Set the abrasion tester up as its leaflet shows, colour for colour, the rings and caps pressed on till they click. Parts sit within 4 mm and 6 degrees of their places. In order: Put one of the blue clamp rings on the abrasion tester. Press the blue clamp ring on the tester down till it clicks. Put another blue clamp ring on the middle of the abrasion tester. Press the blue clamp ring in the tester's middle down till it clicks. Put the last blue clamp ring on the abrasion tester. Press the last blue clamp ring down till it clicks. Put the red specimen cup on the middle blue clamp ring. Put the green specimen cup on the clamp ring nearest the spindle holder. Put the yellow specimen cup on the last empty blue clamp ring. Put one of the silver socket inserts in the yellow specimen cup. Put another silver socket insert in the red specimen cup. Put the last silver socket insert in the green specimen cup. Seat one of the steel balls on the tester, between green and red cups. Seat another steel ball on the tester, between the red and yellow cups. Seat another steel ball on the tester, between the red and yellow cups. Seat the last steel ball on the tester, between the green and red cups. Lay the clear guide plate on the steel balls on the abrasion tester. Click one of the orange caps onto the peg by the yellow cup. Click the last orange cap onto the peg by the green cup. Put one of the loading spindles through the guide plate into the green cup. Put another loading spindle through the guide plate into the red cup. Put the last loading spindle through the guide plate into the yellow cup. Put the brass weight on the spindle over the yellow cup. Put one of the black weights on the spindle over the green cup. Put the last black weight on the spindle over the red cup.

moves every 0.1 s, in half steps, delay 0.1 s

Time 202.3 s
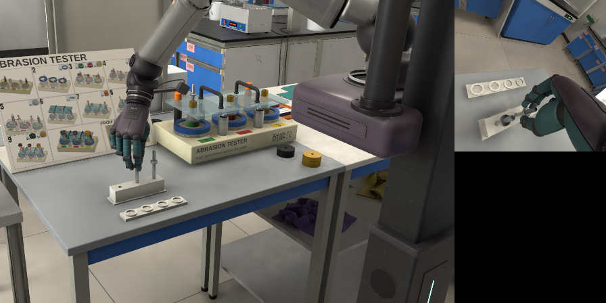C523 R453630522500600500480500402013t515529625i524557626m507557626r490540566l478539560e501512514

Rt501513497i499494498m500498498r500500497l501500497
Rt501511497i499495498l501501497
Rt501510497i499494498m499496498r500500497
R503496499r500500497l501500497
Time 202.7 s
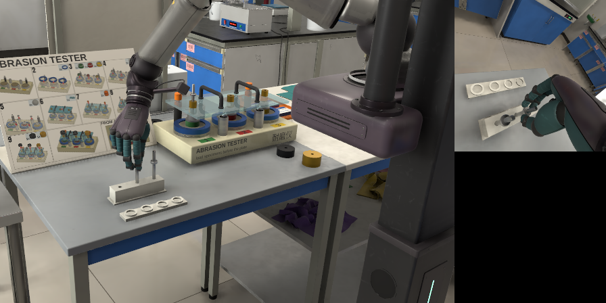C523 R453630522500600500480500402011t515532624i524557626m506558625r490540563l479540557e501512514

R503482499l500500498
R503462499t501510498i498493498r500500497l500500498
R504432502500504500500m500495498r500500497l500500498
R506408502500512500500l500501498
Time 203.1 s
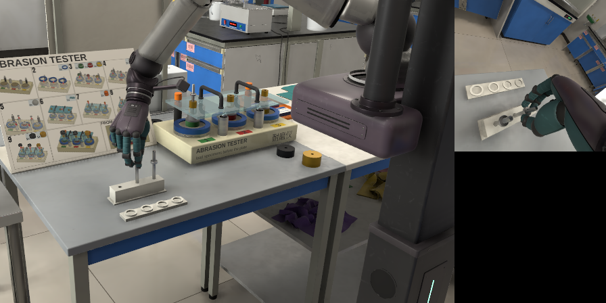C523 R453626522500600500480500402010t515532624i524557626m506558625r490540559l479540554e502509513

R510386513500522500500t501511497r500501498l500501498
R518374525500532500500l500501498
R529374545500540500500t501512496i499493497r500501498
R540382563500544500500r499501499l500501499
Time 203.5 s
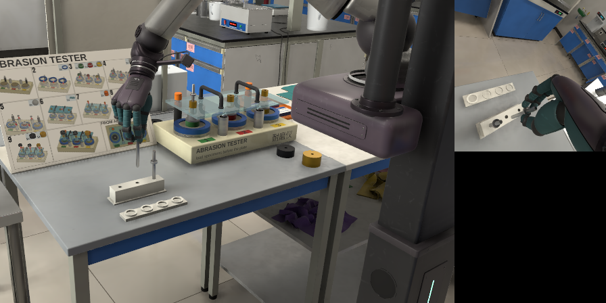C523 R455608525500600500466500406010t515532624i524557626m506558625r490541557l478541552e509495511

R552398581500544500500t501513496i498492497m500495498
R561414596500544500500r499502499
R567432607500544500500m500494497
R570448615500544500500
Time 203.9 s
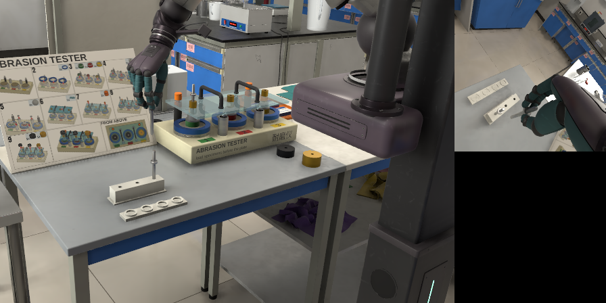C523 R463594539500600500445500417010t514532624i524557626m506558625r490543556l478542551e519484514

R573460619500544500500
R576470622500544500500
R576474622500544500500
R577478625500544500500
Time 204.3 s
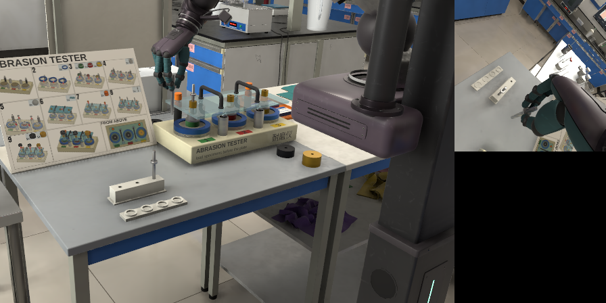C523 R473589555500600500429500430010t514532624i524557626m506557625r489543556l478542551e523480518

R575478624500544500500
R577478625500544500500
R578478623500544500500
R578480623500544500500
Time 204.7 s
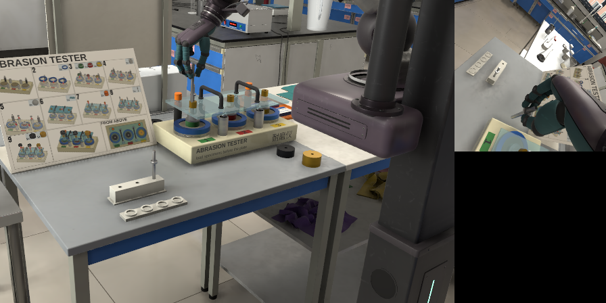C523 R485585576500600500413500451010t514532624i524557626m506557625r489543556l478542551e528479528

R577480625500544500500
R578480623501544498500e510514548
R576478622501544498500e509516550
R573480619502542501500e509518550
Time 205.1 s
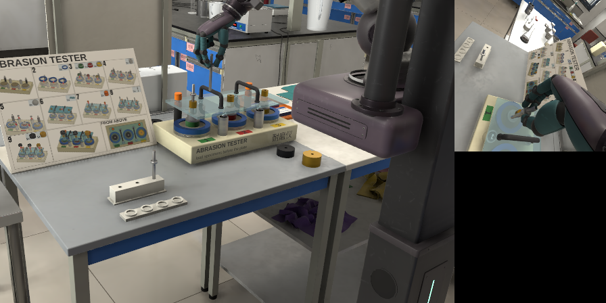C523 R495583593500600500405500470010t514532624i524557626m506557625r489543556l478542551e529480534

R568482610502540501500
R562486599502536501500
R549498578500530500500
R538510558500522500500
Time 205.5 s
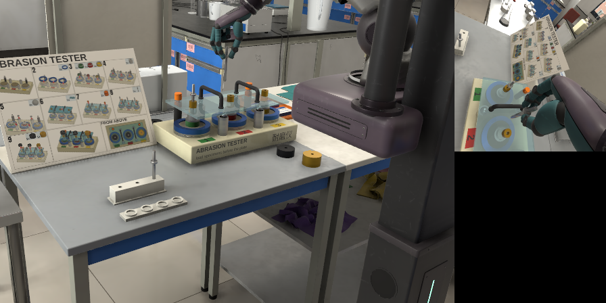C523 R506580611500600500400500493010t514532624i524557626m506557625r489543556l478542551e531483542

R524514534500514500500
hold
hold
R504500502
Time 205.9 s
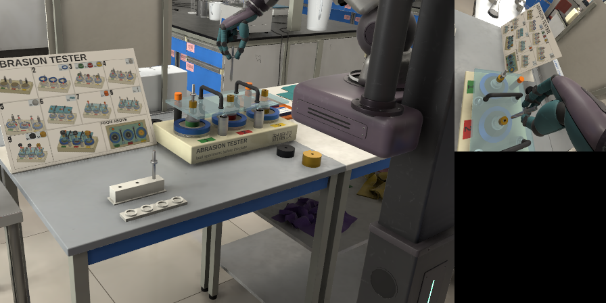C523 R509582616500600500400500499010t514532624i524557626m506557625r489543556l478542551e531485545

hold
hold
R505518498
R507538499497500501500
R507552499
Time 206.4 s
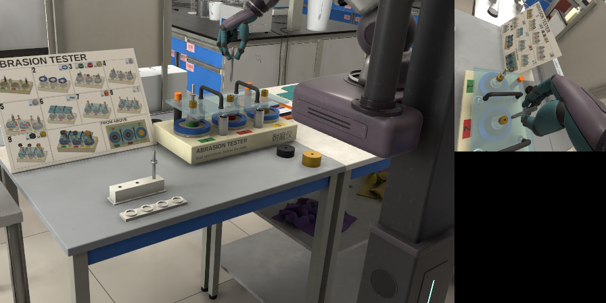C523 R509584616500600500400500499010t514532624i524557626m506557625r489543556l478542551e531486546

R504554500
R503546499
R503534497
R503520497
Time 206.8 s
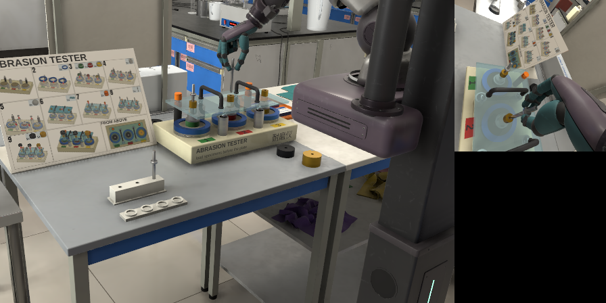C523 R510592616500600499400500499010t514532624i524557626m506557625r489543556l478542551e530490550

hold
hold
Rt502513496i498491497m500495498
R503500499
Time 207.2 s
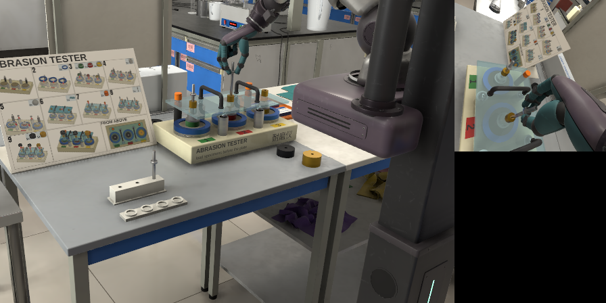C523 R510593616500600499400500499010t514532624i524557626m506557625r489543556l478542551e530490550

hold
R503502499
R501514498
R501528498
R501542498
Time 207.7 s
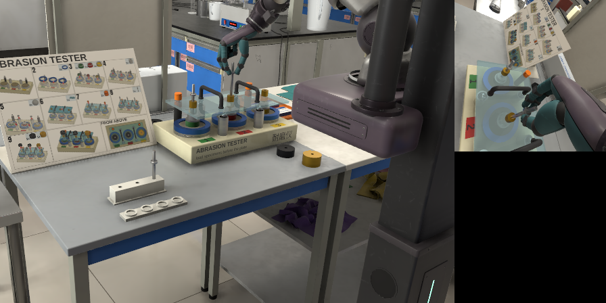C523 R510594616500600499400500499010t515532624i524557626m506558625r489543556l478542551e530490550

R500548500
R502548501
R503546499
R503536499
